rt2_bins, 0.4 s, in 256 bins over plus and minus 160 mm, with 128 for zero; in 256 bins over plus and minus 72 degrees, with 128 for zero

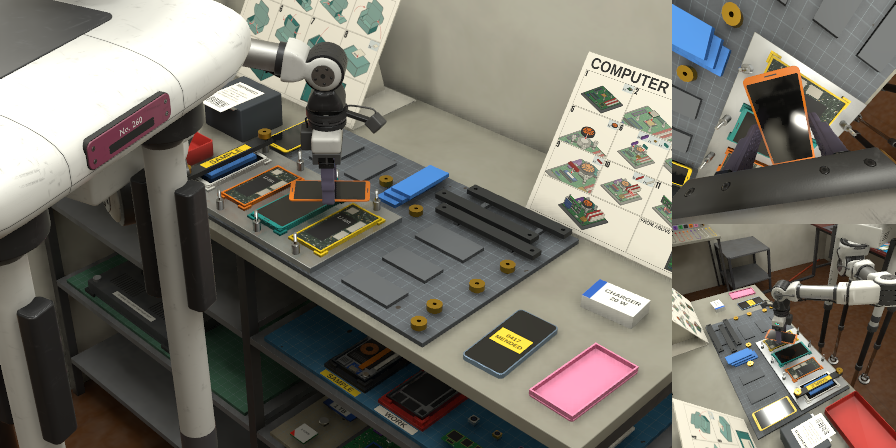R 653 -54 942, 1 -1 -100, -89 -45 0, 65. Base. Camera -774 -891 1929, 73 42 -54, 49 -87 -2

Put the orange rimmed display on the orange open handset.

0 140 182 128 128 129 157 112 128 128 128
